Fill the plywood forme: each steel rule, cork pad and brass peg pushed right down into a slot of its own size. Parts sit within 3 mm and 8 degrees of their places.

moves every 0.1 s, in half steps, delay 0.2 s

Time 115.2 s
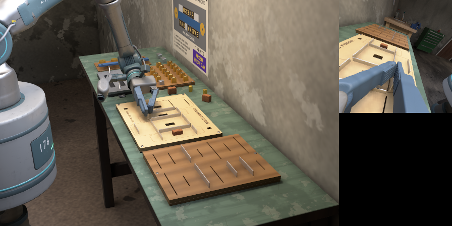C525 R476658587526535410405494469001e434548617

R504500501
R504500499
R503500494
R498500489498500498500
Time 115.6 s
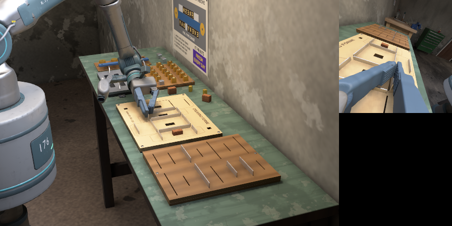C525 R476658587527535410405493469001e434548617

R495500495494500497500
R494504497491500496500
R496506499490500498500
R496506497492500498500
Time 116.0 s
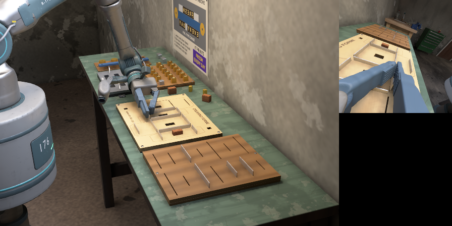C525 R477659587528533410405494469001e434551618

R496502497
hold
hold
R496498497500500500510
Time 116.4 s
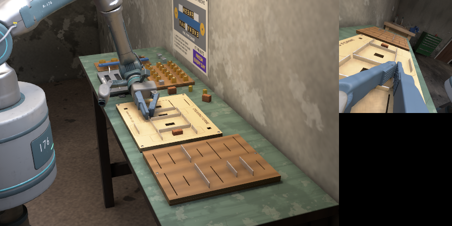C525 R477660587528529408405494469001e434554619

R496498497500500500507
hold
hold
hold
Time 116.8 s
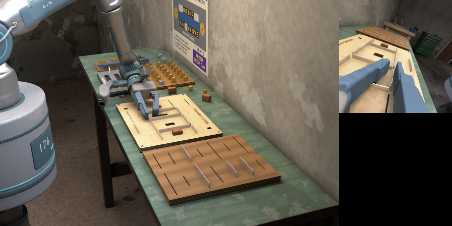C525 R476660587528529408405494469016e434554619

hold
R498496498
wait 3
R496486497
R494474497
R497468495
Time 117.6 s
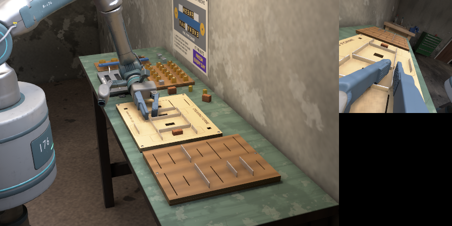C525 R476660587528529408405493469013e434553619

R504472489
R520480469
R535486444
R555488417
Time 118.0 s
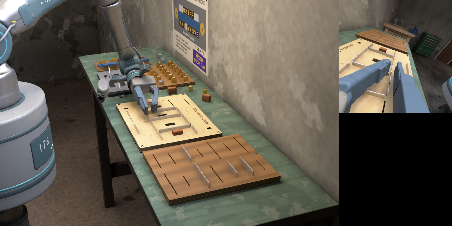C525 R477655585528529408405494469013e434549618

R566490401
R572492392
R572494390
R574494388500500498500
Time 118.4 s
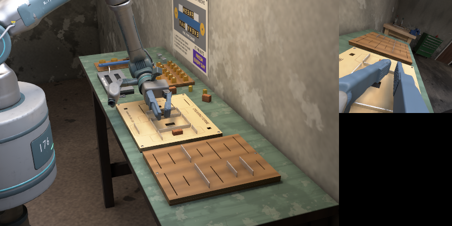C525 R491653565527529408405493470013e445545604

R574494388
R574496390
R574498390
R576500390
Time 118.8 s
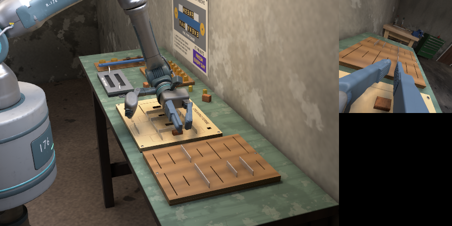C525 R506653542527529408405494470013e456545586

R576502388
R574504388
R572504392
R565504403
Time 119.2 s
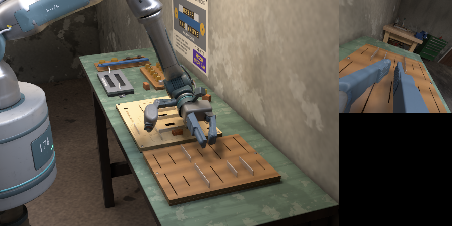C525 R520653521527529408405494470013e462548573

R557504417
R537500444
R520500471
R506498491
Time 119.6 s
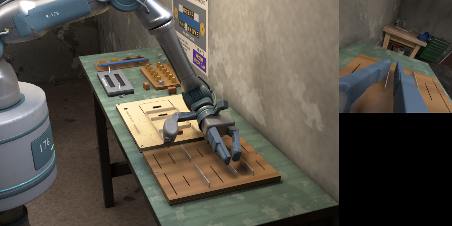C525 R534655501527529408405494470013e467554556

hold
hold
hold
hold
R500498502
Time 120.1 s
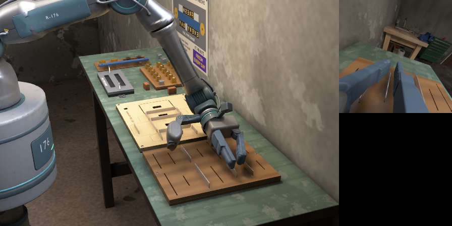C525 R535655500527529408405494470013e468554555

hold
R498498500
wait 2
R498504502
R500512502
R500518502
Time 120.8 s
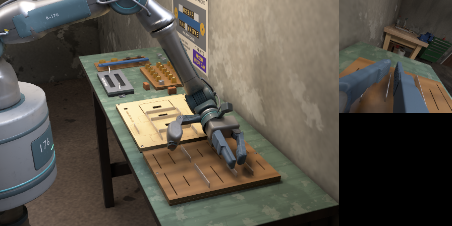C525 R535655500527529408405494470013e468555555

R500520500500498500500
R498514500
R498508500
hold
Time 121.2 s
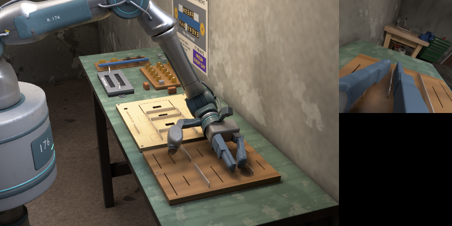C525 R535659500528529408405494469013e469558555

hold
hold
R500498500
R502500500500500500487
hold
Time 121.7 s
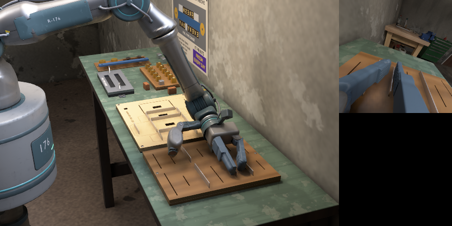C525 R535660501528529409405494469013e469559556

hold
hold
R500498500500500500500
hold
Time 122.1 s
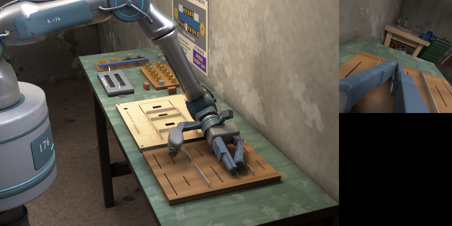C525 R535660501528529409405494469001e469559556

hold
hold
R498484500
R498470500
R496458499
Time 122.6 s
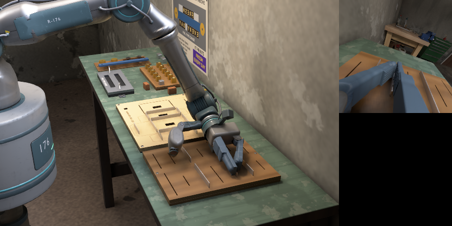C525 R535660501528529408405493469001e469559556

R495458503
R492468521
R487478544
R479486579502502500500
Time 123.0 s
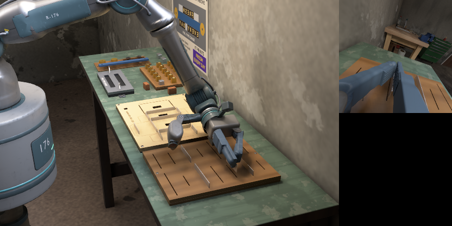C525 R535654501528529409405494469001e467553556

R473488609
R468490626502500498500
R467492630502500498500
R467494632
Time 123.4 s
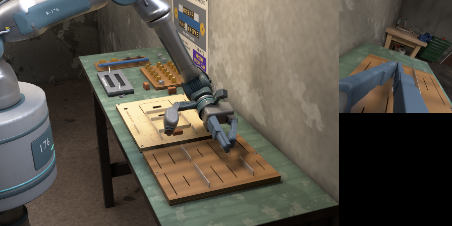C525 R531650520528530409405494469001e463549570

R467496632502502500500
R467496632
R467498630504500501500
R467500632
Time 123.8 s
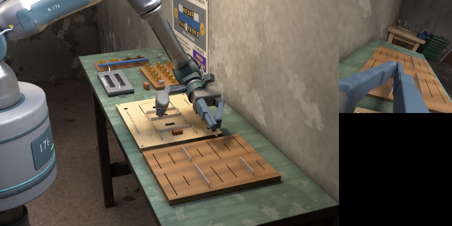C525 R526649544528531409405495469001e459550583

R467500632504500499500
R467502632
R467504630
R467504630502500500500
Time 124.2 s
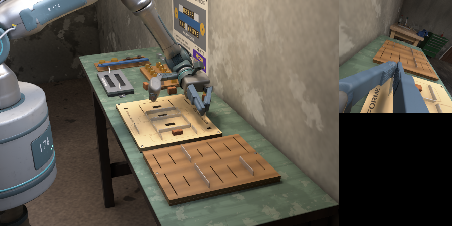C525 R519650576528533410405496469001e450555603

R467506628
R470506616502500498500
R475508599502500498500
R483508566
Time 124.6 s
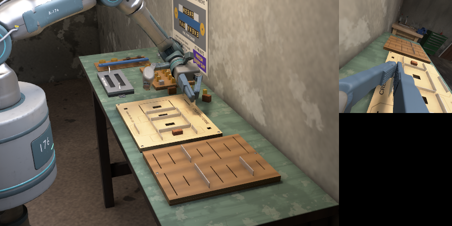C525 R513651600527534410405496470001e444563613

R489512535
R496514509
R498514500
R498508498
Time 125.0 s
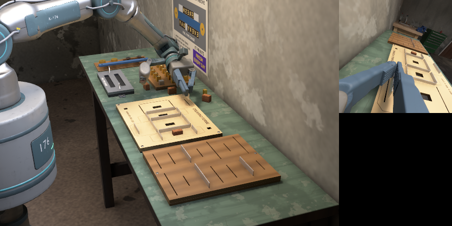C525 R510653616527534410405497470001e440573619

R498502498
hold
hold
hold
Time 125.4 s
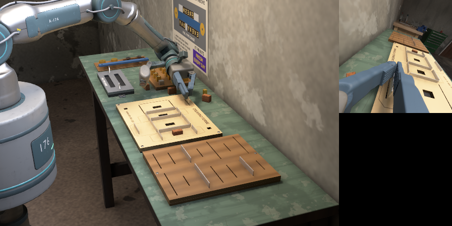C525 R510656617527534410405497470001e440576620

hold
R497496495
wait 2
R498496498
hold
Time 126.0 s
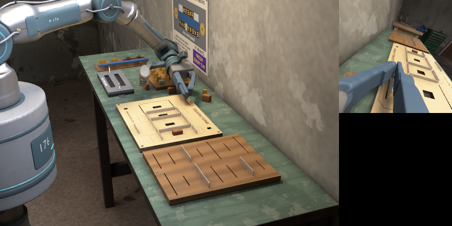C525 R510656616527534410405497470001e440575620

hold
R496498497
R496504499
R498508500500498502500
R498508500
R498506498
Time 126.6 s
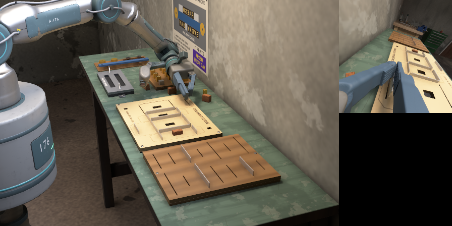C525 R510657616528534410405496469001e440577620

R498504498
R500500498
R502500500
R504500501
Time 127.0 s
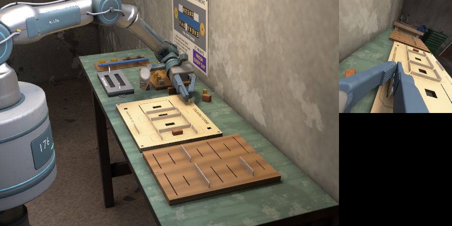C525 R510658616528534410405496469001e440578620

R503500496
R500498492
R498498491498500498500
R497500495494500497500
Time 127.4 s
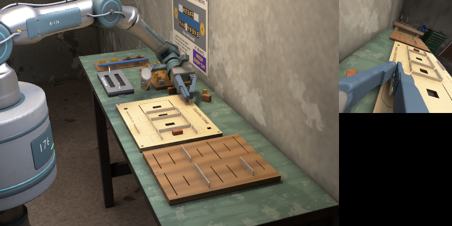C525 R511659616528534410405496469001e440579620

R494504497493500497500
R494506499493500497500
hold
R496500497
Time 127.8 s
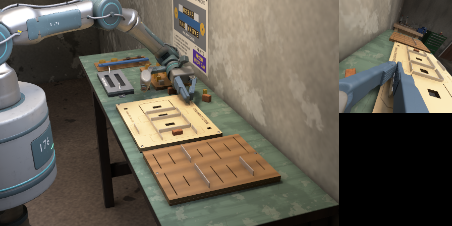C525 R511660616528531409405497469001e440581620

hold
hold
R496498497500500500510
R496498497500500500507
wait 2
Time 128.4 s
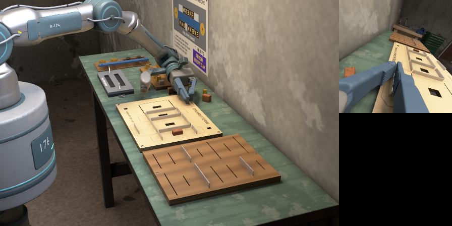C525 R510661616528529409405497469007e440584620

hold
hold
hold
hold
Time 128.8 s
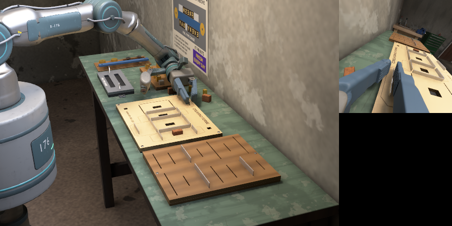C525 R510661616528529409405496469013e440584620

R496484497
R495474495
R495468493
R494470487
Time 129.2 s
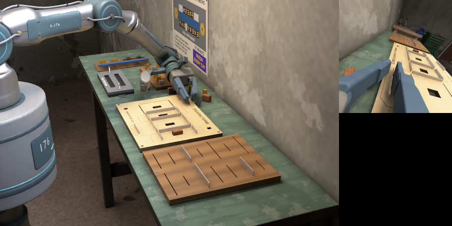C525 R510658616528529409405497469013e440581620

R497476461
R497482430
R495488397502502502500
R493490375
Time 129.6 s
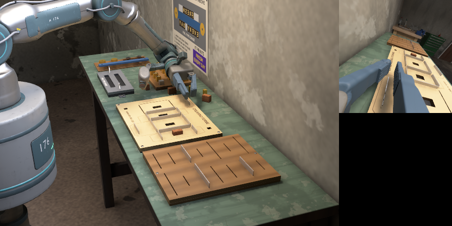C525 R510654611529529409405497469013e440574619

R494490362
R492492360502500502500
R492494360504500503500
R492496360
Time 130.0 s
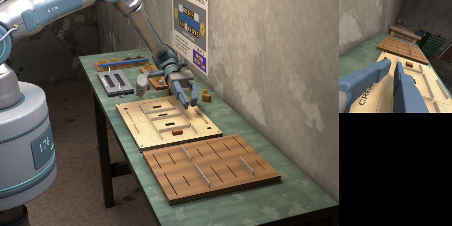C525 R508653581528531409405495469013e447555607

R494500360502502500500
R494504360502502500500
R494504360502502502500
R494506362
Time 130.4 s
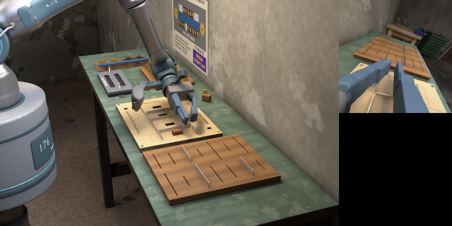C525 R507653552528533410405495469013e453546592

R495506375502500500500
R496506393502500500500
R497502430
R499500463
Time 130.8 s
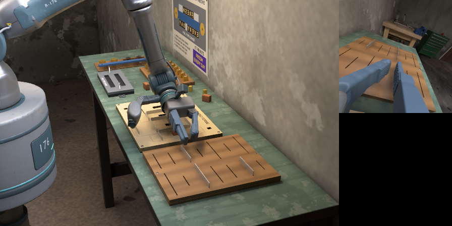C525 R506655529527534410405495469013e458543579

R498500487
hold
hold
hold
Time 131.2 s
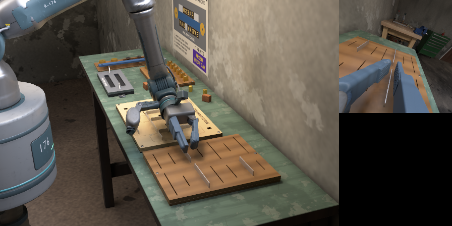C525 R506655522527534410405494469013e460542572

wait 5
R498504500500500502500
R498512500
R498518500
R498518500
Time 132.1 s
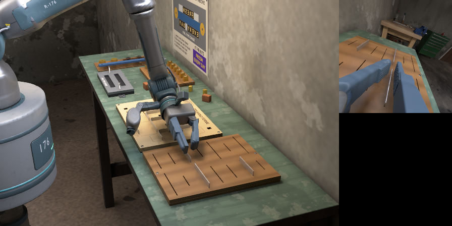C525 R506656522527534410405494469013e460543572

R500514500500500500500
R500508500
R498504498
R496500497
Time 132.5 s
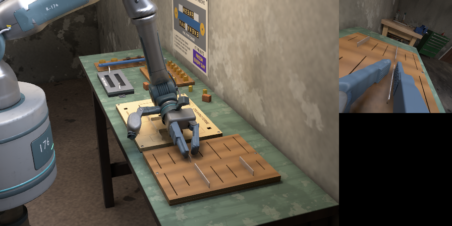C525 R506660522526534410405493470013e462547573

hold
hold
R500496500
R504496501500500500487
hold
